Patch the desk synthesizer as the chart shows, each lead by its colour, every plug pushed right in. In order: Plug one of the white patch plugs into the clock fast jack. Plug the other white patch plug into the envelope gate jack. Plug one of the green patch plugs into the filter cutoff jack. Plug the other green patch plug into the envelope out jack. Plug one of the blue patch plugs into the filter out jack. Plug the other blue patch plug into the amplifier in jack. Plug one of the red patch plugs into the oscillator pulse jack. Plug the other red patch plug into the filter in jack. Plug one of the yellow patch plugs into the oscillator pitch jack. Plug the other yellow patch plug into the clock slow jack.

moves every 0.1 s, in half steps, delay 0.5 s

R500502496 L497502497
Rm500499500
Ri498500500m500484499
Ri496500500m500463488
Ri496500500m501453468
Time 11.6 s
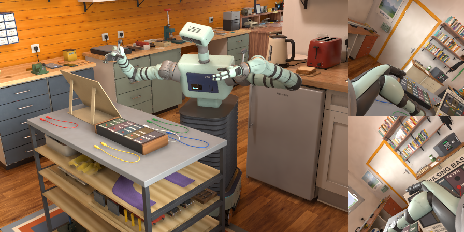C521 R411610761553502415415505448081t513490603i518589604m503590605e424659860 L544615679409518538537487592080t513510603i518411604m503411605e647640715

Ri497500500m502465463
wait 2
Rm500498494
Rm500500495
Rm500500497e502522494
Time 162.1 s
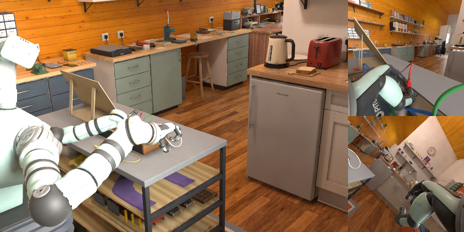C521 R492627510536587535562450560012t514522590i514556591m506537562e422620422 L449674671565566538540514409002t517472591i516453592m505462552e358666625

L499516502
L500514500
hold
L500514500
hold
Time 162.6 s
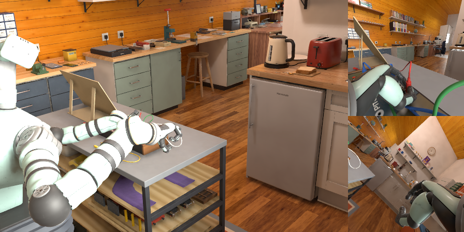C521 R493627510536587535562450560012t514522590i514556591m506537562e422620422 L449675671564566539540514409001t519471591i516453592m505462552e359666625

hold
L497504501500500500500t500480487
L497496501t498487499i501512499m500500502e498498506
L497494501t496510513i497484514m500502506e500496504
L494494498t494536513i497463512m500500507e500498500
L482490491t493541507i499458505m500500507e490508498
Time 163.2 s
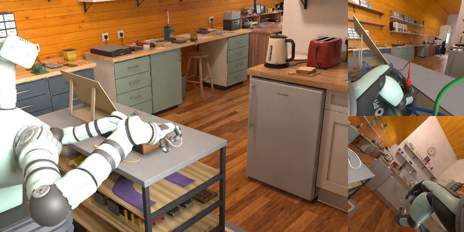C521 R492627510536587535562450560012t514522590i514556591m506537562e422620422 L449676671564566539540514409001t520471591i516452592m505462552e358666625

L465474480t495535498i500473498m500500506e480520496
L451450472502500507500t494524493m500500505e480522492
L442424468500504515500t496515494i500499500m500500504e490514492
L441414475501508524500t497509495e502502494
L442418488502510533500t498505497e513490501
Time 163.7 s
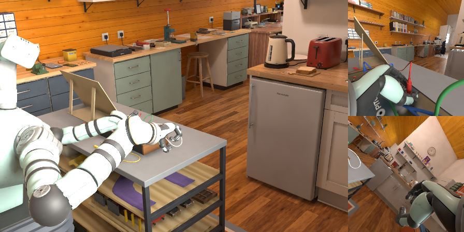C521 R493627510536587535563450560012t514522590i514556591m506537562e422620422 L449674671564566539540514409030t519489606i512428606m505463558e358667625

L442436505501510535500t498501499m500500499e507486509
L438454521499512536500t499498500m500500498e499486519
L438466531499514536500t499497501
L438474538499514536500t500496502m500500498
L440482538499514534500t500496502
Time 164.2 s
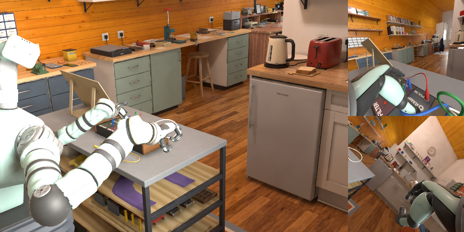C521 R493627510536587535562450560012t514522590i514556591m506537562e422620422 L435659665556574536533520408069t512519599i513411604m505463565e354671624

L442486537499516534500t500496502e477484532
L444490538499516534500t499497501e474484533
L446494539498516533500t499497501e472484532
L446498539498518533500
L445498536498520533500
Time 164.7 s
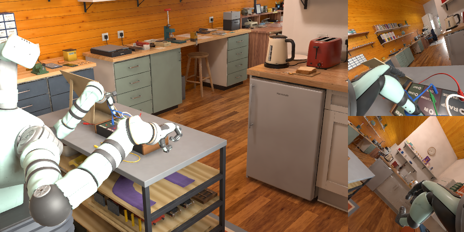C521 R493627510536587535562450560012t514522590i514556591m506537562e422620422 L418649672533590530513528405065t512515601i513411604m505463563e353668629

L443500535498520533500t492503499
L441502535498520533500t486505498
L440504537496522531500t484506497e449480531
L442510537496522531500t483506497e444476534
L439512540496524533500t477507496
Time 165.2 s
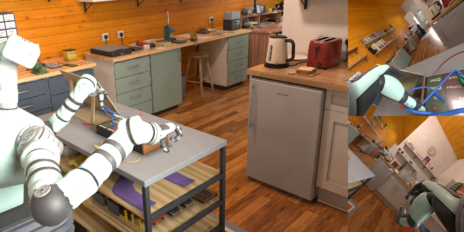C521 R493627510536587535563450560012t514522590i514556591m506537562e422620422 L404649683507596526488527404057t521507604i513411604m505463562e345664637

L436514541496524533500t475508496
L434516541496526531500t470508496
L434524541496528531500t474506495
L437530544496526531500t474502495
L434534547496526531500t469501495
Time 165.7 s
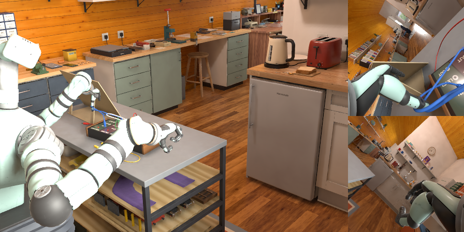C521 R493627510536587535563450560012t514522590i514556591m506537562e422620422 L391652692483595526464518409057t529507604i513411604m505463562e333660645

L433542549497528529500
L436550548495528528500t477495498
L456560530496524522500t503496502
L481558514499516514500t516497505
L497544503500508506500t514498504
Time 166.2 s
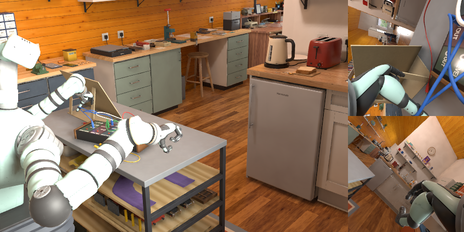C521 R493627510536587535563450560012t514522590i514556591m506537562e422620422 L375659703461588529442502419067t516517601i513411604m505463562e318655650

L501526498t510499502
hold
L496500499
hold
hold
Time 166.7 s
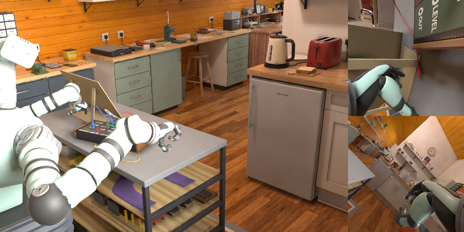C521 R492627510536587535562450560012t514522590i514556591m506537562e422620422 L364673712450579536429487431062t506512602i513411604m505463562e306653650

hold
hold
hold
L499498497
L501498498
hold
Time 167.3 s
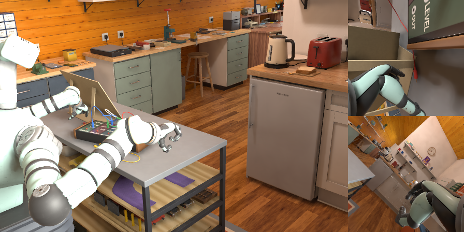C521 R493627510536587535562450560012t514522590i514556591m506537562e422620422 L364676712450579536429487431061t513511603i513411604m505463562e305655649

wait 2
L503512493493500495500
L506526490488500491500
L503530493488500491500
L499528497492500493500
L498520499
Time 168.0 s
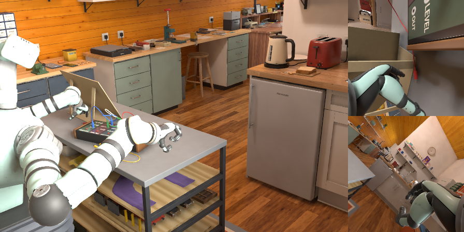C521 R493627510536587535563450560012t514522590i514556591m506537562e422620422 L364676712450579536429487431061t513511603i513411604m505463562e305655649

L498512499
L496506494
L491502490
L486502486
L481502482i503503501
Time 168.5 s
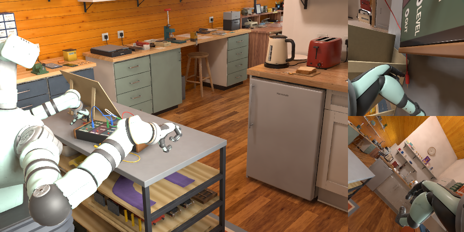C521 R493627510536587535562450560012t514522590i514556591m506537562e422620422 L366683710455585529428486432061t513511603i513411604m505463562e305657648

L477502478
L473500476i504505502
L475498475i501501501
L477496476i499499500
L482496480
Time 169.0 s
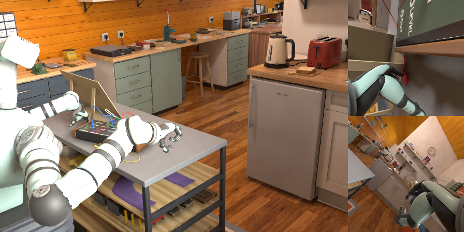C521 R493627510536587535563450560012t514522590i514556591m506537562e422620422 L364685708456585530428487432063t513511603i511408602m505463562e303658647

L486498486
L492498493
L496496499498498499500
L499496502
L501496503500500500500
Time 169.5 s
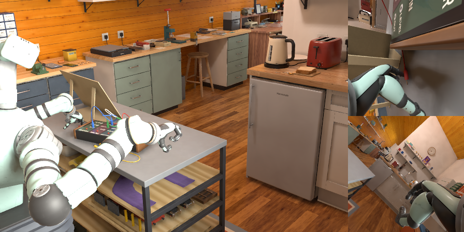C521 R493627510536587535562450560012t514522590i514556591m506537562e422620422 L358685702456585530428486432061t513511603i513411604m505463562e296659644

hold
hold
hold
hold
L498478499t500497501i500503501
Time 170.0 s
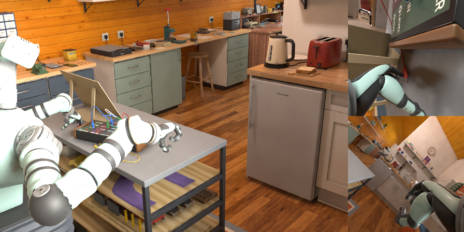C521 R493627510536587535562450560012t514522590i514556591m506537562e422620422 L357685701456585529428486432061t513511603i513411604m505463562e294659643

L500458500499496497500t500492501i500508501
L501454496491488490500t500489498i500511497
L500460489486480481500t500489493i500512491
L497470481485476479500t500488488i500512487
L496478477485474477500t500490489i500510490
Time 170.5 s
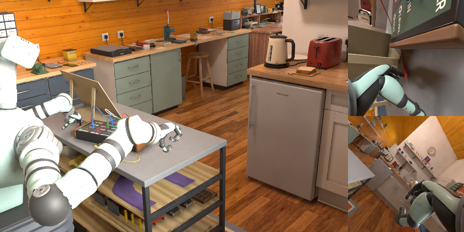C521 R493627510536587535562450560012t514522590i514556591m506537562e422620422 L357684701456585529428486432061t513511603i513411604m505463562e294659644

L495486474486474475500t501488493i501510495
L495492474486476475500t501489496i501509498
L495494474488476476500i501505500
L495494474488476476500t500497499i500505500
L495496474488476476500i501504500
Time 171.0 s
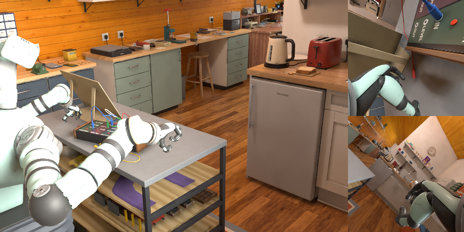C521 R493627510536587535562450560012t514522590i514556591m506537562e422620422 L358675698465593514438488423034t513494596i513430594m505463562e296657645

L497498475491476475500
L495498474493476474500t500498500i500502500
L494498476493476474500t501496500
L494500476493476474500t500499500i500502500
L494500476496476473500t501495499i501506498m500500498
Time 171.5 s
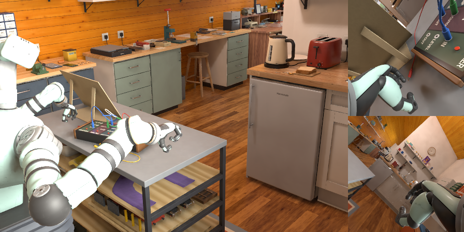C521 R493627510536587535562450560012t514522590i514556591m506537562e422620422 L357673690486599496455491411017t514482590i514441592m505463562e293660643

L495500474497476471500t500499500i500501500m499500500
L497500475498476471500t500499500i499498500m500500501
L497502475498476473500i499497501m500500501
L498502473500478472500
L498504473500478472500i500499500
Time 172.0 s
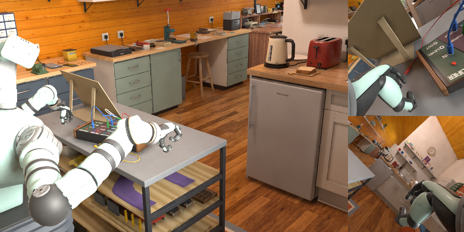C521 R493627510536587535562450560012t514522590i514556591m506537562e422620422 L357674684513599490474493404013t514480590i514444591m505463562e288665637

L496504473502476473500
L498506471505476472500
L501510470505478472500
L504516474507478472500
L509522478508478473500
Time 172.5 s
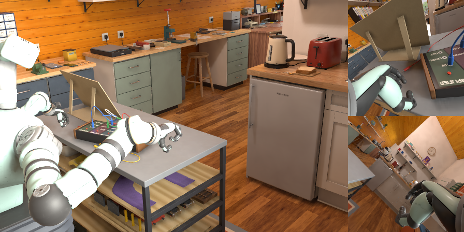C521 R493627510536587535562450560012t514522590i514556591m506537562e422620422 L358674677541591495495497400012t514478590i514444592m505463562e284674626

L516528487506484479500
L519530497503490486500
L514526501502494494500
L509518504
L504508501
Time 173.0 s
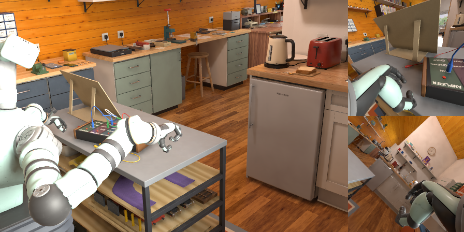C521 R493627510536587535563450560012t514522590i514556591m506537562e422620422 L359677670563577510517499401012t514478590i514443591m505463562e285685607

hold
hold
hold
hold
hold
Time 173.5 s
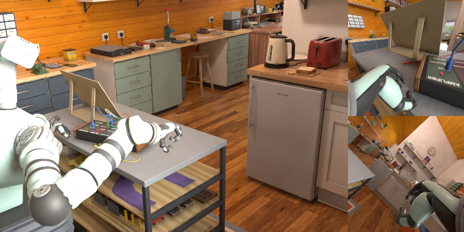C521 R493627510536587535563450560012t514522590i514556591m506537562e422620422 L363684670568571517524500403012t514478590i514443591m505463562e289689597

hold
L497498501
hold
L497498501
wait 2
L504498501
L510498502
L516498504
L519496506
L521496506
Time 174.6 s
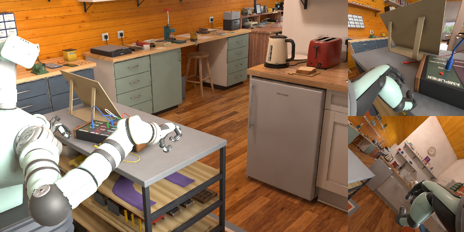C521 R493627510536587535563450560012t514522590i514556591m506537562e422620422 L363684670568571517524500403012t514478590i514443591m505463562e289689597

L521498506501502498500
L522498509501504498500
L522498511500504500500
L526498510500506500500i500501500
L532498511498506499500t503496499i501506498m500500499
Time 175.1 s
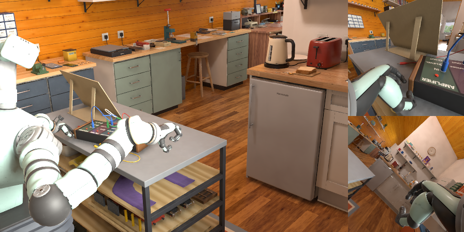C521 R493627510536587535563450560012t514522590i514556591m506537562e422620422 L368684671568571517524500403012t514478590i514443591m505463562e293690599

L536500512498506499500t503495499m500500498
L539500511500508500500t503495499i501508498m500500498
L539498509500508500500m500501498
L542498508501508498500
L543498506500508500500
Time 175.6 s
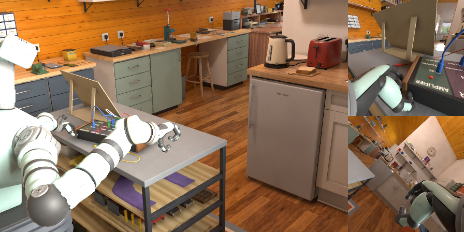C521 R492626510536587535562450560012t514522590i514556591m506537562e422620422 L372684673569571515520500402016t512479590i514438592m505463562e296690602

L543498506500508500500
L543498506500508500500
L540498507500506500500
L541498505500506500500
L538498507500508500500
